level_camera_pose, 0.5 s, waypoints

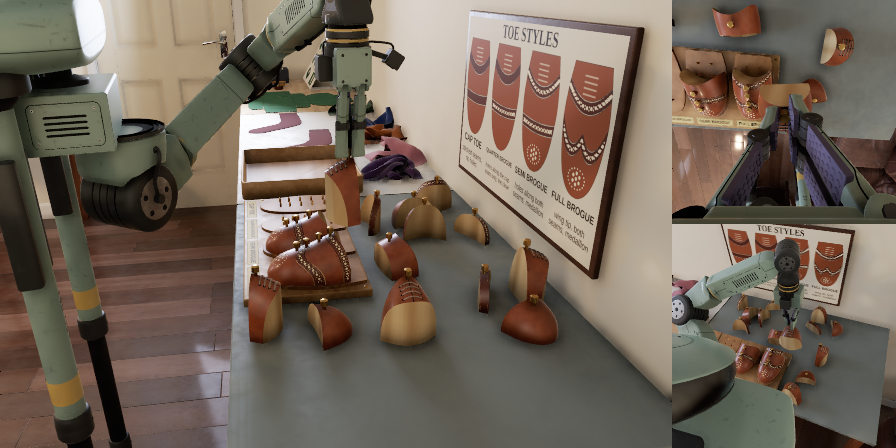R 16 229 860, 0 100 -1, 22 -1 -98, 9. Base. Camera 1312, -1 39 92, 100 1 0
R504557465500600499522499402009 B500500500

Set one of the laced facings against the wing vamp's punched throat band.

R508570486500600500514500401000
